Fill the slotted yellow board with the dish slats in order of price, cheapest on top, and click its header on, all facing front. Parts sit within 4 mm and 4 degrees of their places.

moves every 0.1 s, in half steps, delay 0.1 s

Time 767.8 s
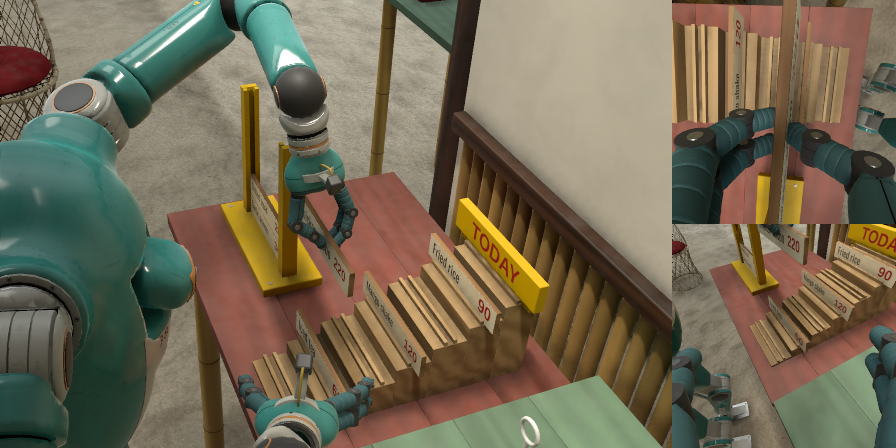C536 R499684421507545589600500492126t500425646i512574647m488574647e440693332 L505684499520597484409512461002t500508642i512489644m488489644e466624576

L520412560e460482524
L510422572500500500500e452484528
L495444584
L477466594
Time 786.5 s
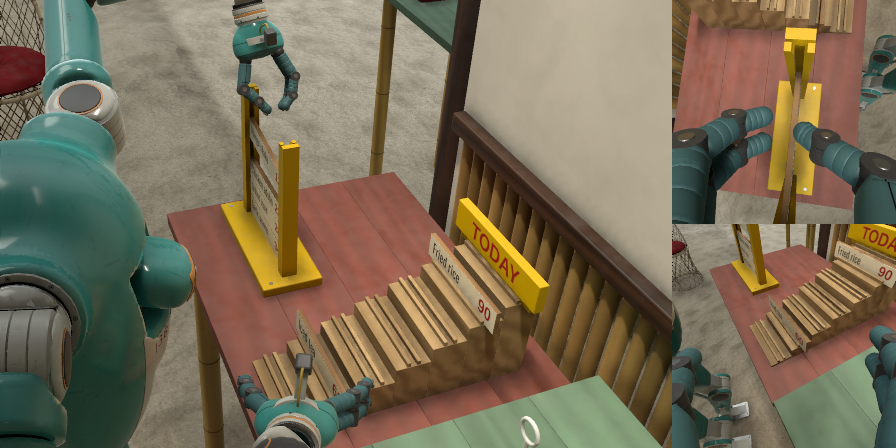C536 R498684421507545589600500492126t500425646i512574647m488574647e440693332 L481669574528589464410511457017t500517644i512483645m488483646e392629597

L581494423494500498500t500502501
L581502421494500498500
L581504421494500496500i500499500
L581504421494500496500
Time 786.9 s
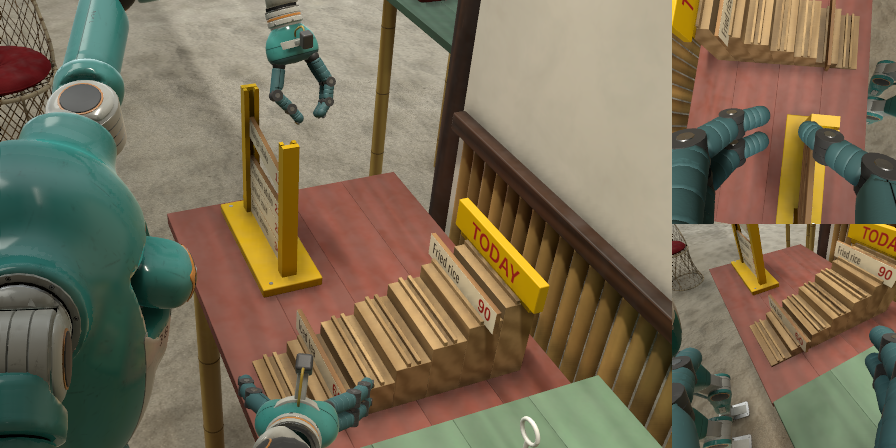C536 R499684421507545589600500492126t500425646i512574647m488574647e440693332 L498666558528587460410509457023t500520645i512481646m488480646e410628599

L581504421494500496500e592492487
L581506423494500496500
L581506423494500496500
L581516425494500498500
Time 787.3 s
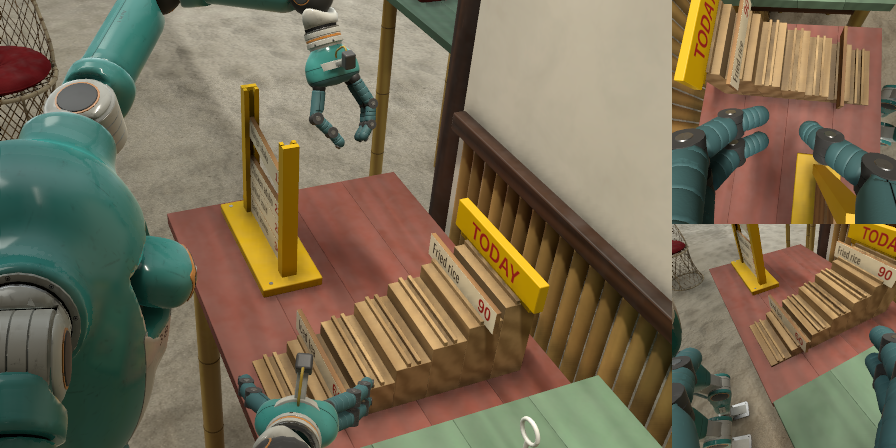C536 R499684421507546589600500492126t500425646i512574647m488574647e440693332 L515667541530585456410510457023t500521646i512480646m488480647e430627597

L584522429
L584530433496498498500
L584538437e582510457
L584546443498500496500
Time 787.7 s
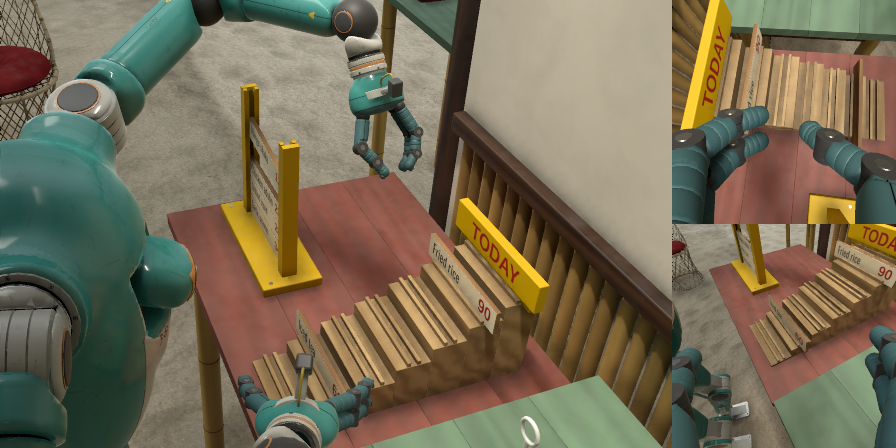C536 R499684421507545589600500492126t500425646i512574647m488574647e440693332 L533671525531583453410509456023t500521646i512480646m488480647e451629590

L584552447
L582562453
L578564459
L568560466502500500500
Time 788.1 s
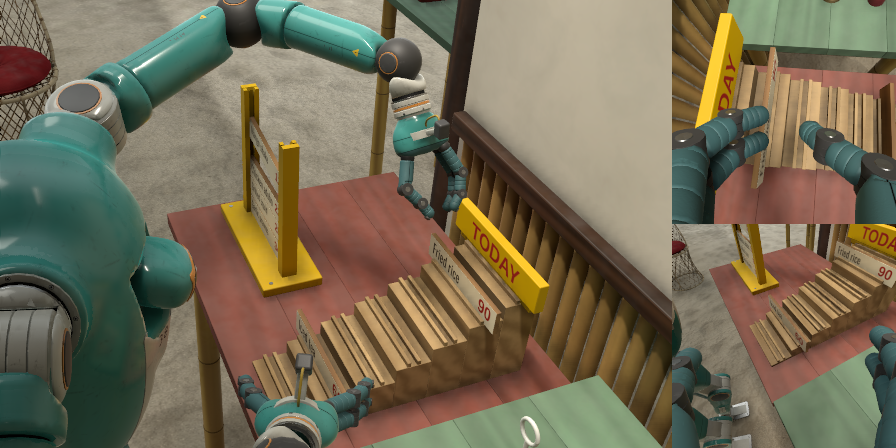C536 R499684421507545589600500492126t500425646i512574647m488574647e440693332 L551682514531582452410509457023t500521646i512480646m488480647e468634579

L550546476
L532530484
L516514492
L504504498
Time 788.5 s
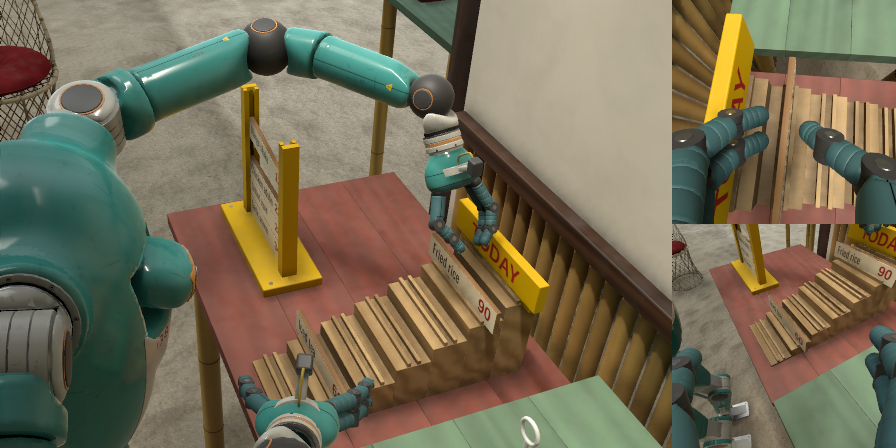C536 R499684421507545589600500492126t500425646i512574647m488574647e440693332 L562693508531583453410509457023t500521646i512480646m488480647e478641569

hold
hold
L500524500
L500548500e502514502
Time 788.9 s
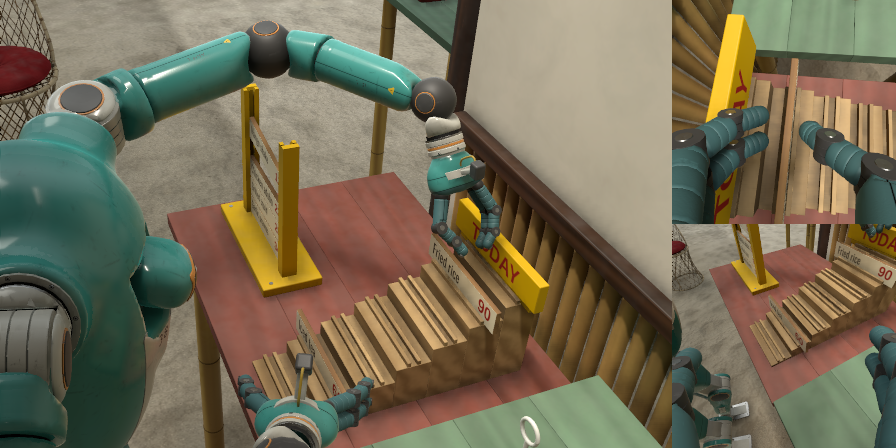C536 R499684421507545589600500492126t500425646i512574647m488574647e440693332 L563693508531582453410509457023t500521646i512480646m488480647e478641569

L500558500e502518500
L500548500e502520500
L500540500
L498542500502500500500t500496500i500503500m500504500
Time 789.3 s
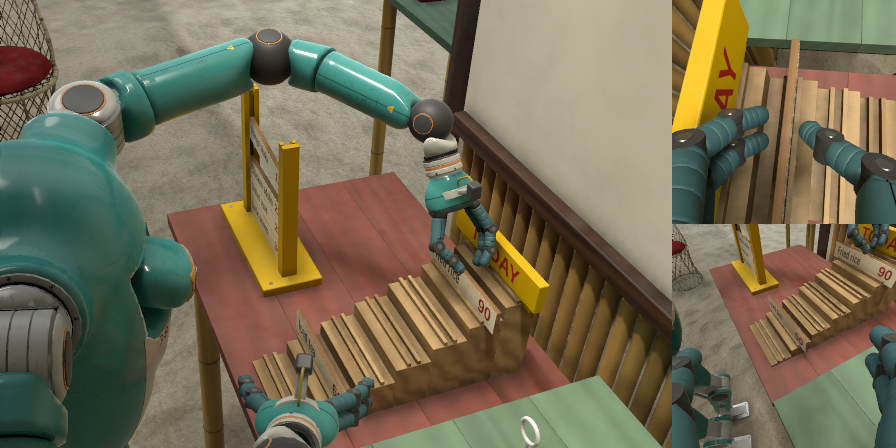C536 R499684421507545589600500492126t500425646i512574647m488574647e440693332 L563703508531582453410510457023t500521646i512480646m488480647e479645569

L500534500i500504500
L500528500t500498500i500501500m500501500
L500518500t500490497i500507498m500507498
Lt500499500i500502500m500502500
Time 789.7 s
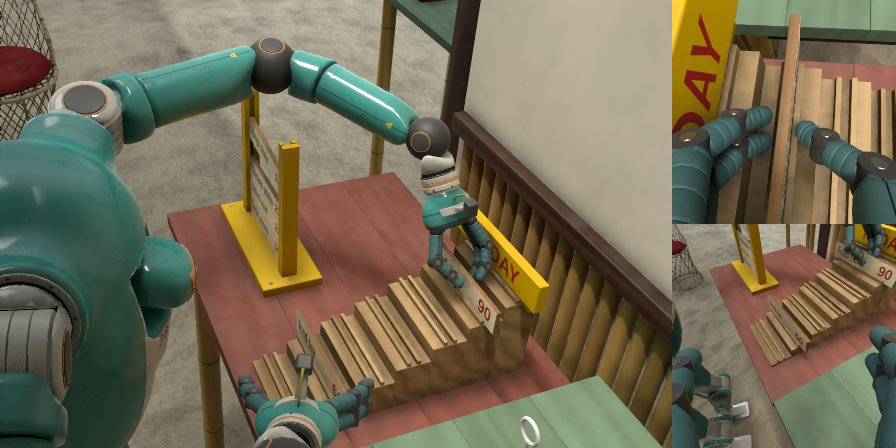C536 R499684421507545589600500492126t500425646i512574647m488574647e440693332 L563711507531583454410510457017t500517646i512483646m488483647e479649568

Lt500492497i500506498m500506498
Lt500500501i500500501m500501501
Lt500498501i500503501m500503501
Lt500497499i500502500m500503499
